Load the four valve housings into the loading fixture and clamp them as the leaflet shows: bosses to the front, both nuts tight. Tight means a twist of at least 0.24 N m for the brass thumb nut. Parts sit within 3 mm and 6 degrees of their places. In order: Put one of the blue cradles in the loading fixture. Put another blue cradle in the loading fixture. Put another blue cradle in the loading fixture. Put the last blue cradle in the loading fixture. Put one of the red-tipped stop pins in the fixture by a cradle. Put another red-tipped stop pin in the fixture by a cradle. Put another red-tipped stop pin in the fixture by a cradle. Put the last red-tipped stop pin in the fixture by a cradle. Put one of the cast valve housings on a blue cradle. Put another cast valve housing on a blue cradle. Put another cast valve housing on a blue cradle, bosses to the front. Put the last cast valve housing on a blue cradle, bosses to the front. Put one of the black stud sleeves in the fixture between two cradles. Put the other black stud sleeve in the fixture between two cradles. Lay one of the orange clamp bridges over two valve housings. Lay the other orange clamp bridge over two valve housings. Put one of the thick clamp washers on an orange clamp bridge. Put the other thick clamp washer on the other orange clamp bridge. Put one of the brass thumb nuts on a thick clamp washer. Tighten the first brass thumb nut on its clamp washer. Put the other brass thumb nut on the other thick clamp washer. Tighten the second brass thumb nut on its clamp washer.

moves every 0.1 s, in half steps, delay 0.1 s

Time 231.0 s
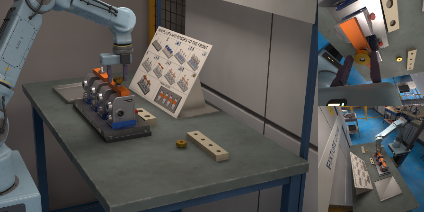C520 R468638691500600500581500559042e411559638

R488500514500382500500
R483500509500380500500
R482500508500382500500
R480500502501382498500
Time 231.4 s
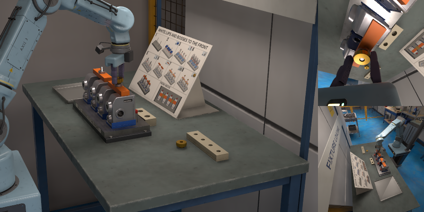C520 R465638693499600500504500600042e415558634

R480500498501382498500
R481500493500384500500
R484500491500386500500
R486500488500386500500
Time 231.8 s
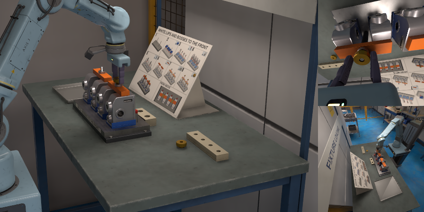C520 R461638691499600500426499568042e418556629

R488500484500386500500
R494500483501390498500
R497500482501390498500
R499500481500392500500
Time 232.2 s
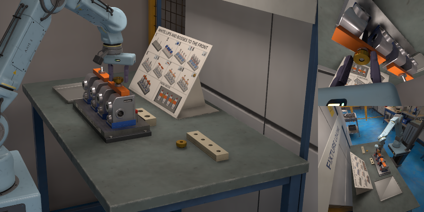C520 R460638687499600500400499492042e422554623

R504502481500394500500
R507500483500392500500
R511500485500394500500
R513502489500394500500
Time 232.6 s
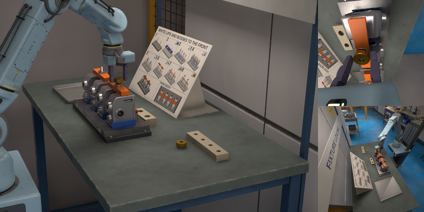C520 R462638684499600500437499422042e426554618

R516502493500396500500
R515500497500402500460
R512500500500432500460
R505500499502472501460
